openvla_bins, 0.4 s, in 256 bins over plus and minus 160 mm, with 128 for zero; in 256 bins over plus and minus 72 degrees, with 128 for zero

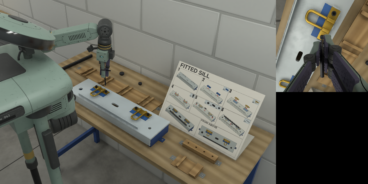R -170 -91 1486, -9 80 60, 25 -56 79, 5. Base. Camera 976, 1 -81 -59

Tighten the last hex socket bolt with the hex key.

129 147 141 128 129 129 0 128 128 128
